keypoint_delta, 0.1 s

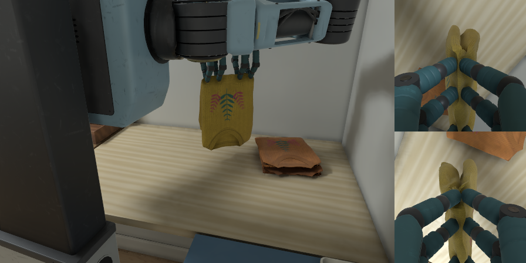R 144 174 903, -3 100 6, 28 7 -96, 0, tips 18 -6 131, 19 9 132, -19 8 133, -19 -8 131. L 42 175 872, -2 100 7, -29 -7 96, 0, tips 18 6 131, 19 -10 132, -19 -9 131, -19 8 131. Base. Camera 465, -1 38 93, 100 2 0

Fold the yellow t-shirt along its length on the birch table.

R514499496499500500502500501t500531478i500456462m500456462r500540467 L516499489499499500501499501t500470479i500544463m500542465r500459466
